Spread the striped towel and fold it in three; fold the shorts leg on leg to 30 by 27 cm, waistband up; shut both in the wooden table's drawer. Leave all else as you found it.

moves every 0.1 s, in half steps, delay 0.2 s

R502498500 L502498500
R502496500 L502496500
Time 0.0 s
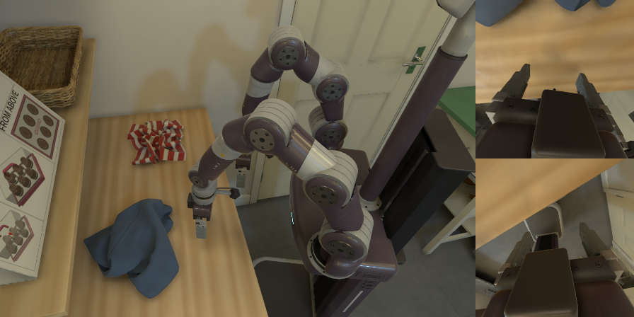C546 R521719439501600500508500600094e539594439 L490716387499600500508500600094e526601370

R502488498e500490500 L502488500e500490500
R502476498e498478500 L502476498e498478500
R502464500e496466500 L502464498e498466500
R502456500e500458500 L502456500e500458500
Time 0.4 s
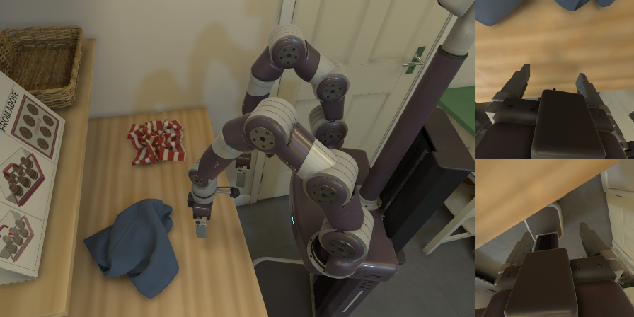C546 R521718439501600500508500600094e539593439 L490715387500600500508500600094e526601370

R502448498e506452500 L502448500e504452498
R502446498e508450500 L502446500e504452498
R502450500e504454500 L502450498e502454498
R502456500e498458500 L502456498e498458500
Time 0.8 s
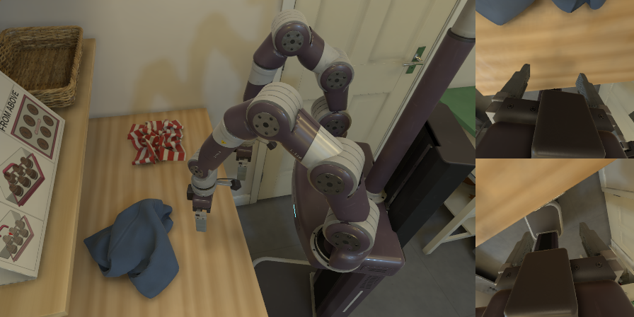C546 R521708439501600500508500600094e540585439 L490705387499600500508500600094e526592370

R500458500e498458500 L500458500e498458500
R502456498e500458500 L500456500e500458500
R502458500e498460500 L502458500e500460500
R502456500e500458500 L502456500e500458500
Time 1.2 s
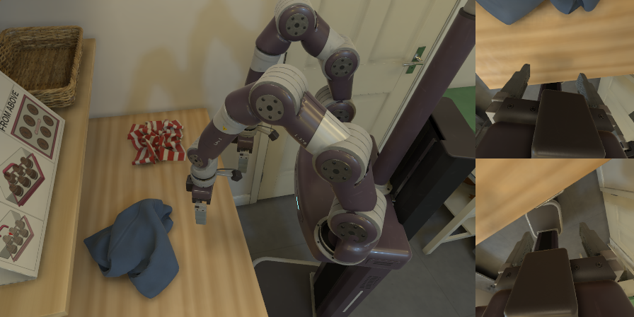C546 R521698439501600500508500600094e540575440 L490696387500600500508500600094e526582369

R502460500e498460500 L502458500e498460500
R502458498e498460500 L502458498e498460500
R502456498e498458500 L502458498e500458500
R502456498e500458500 L502456498e500458500
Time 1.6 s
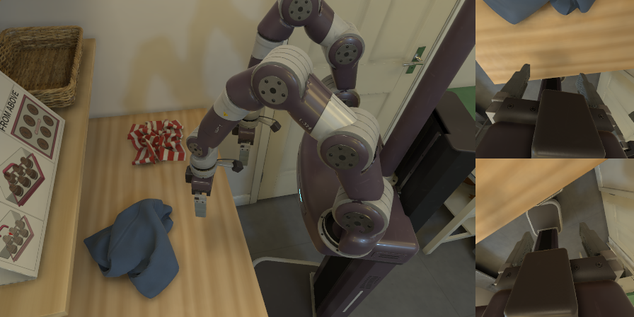C546 R521690439501600500508500600094e541566440 L490687387500600500508500600094e526573369

R502458500e498460500 L502458500e498458500
R502456500e500458500 L504456500e500458500
R502456500e500458500 L502456500e500458500
R502458498e498460500 L502458498e498460500
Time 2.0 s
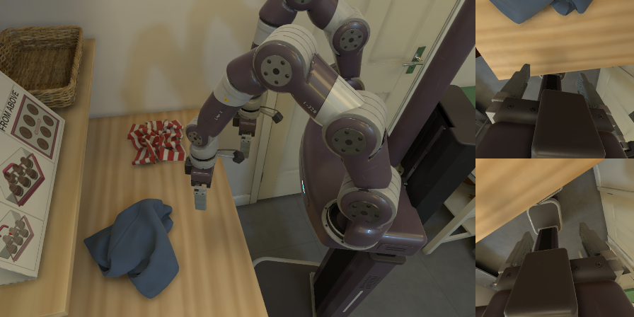C546 R521681439501600500508500600094e540557439 L490678387500600500508500600094e526565369

R502460498e496460500 L502458498e498460500
R502464500e494464500 L502462500e496462502
R502472500e490470500 L502472500e494470504
R502482500e492482500 L502484500e494482502
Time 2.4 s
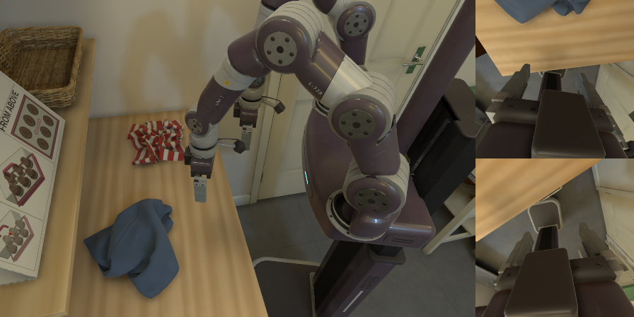C546 R521672439501600500508500600094e540548439 L490669387500600500508500600094e526556369

hold
hold
hold
hold
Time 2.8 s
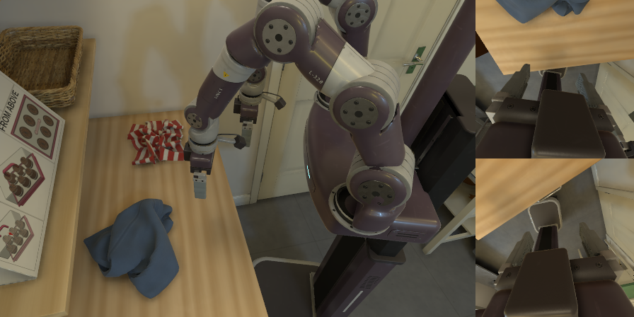C546 R521669439501600500508500600094e539544440 L490667387500600500508500600094e525551370

R502498498
B501498501
B503492505
B507482510
B511471516
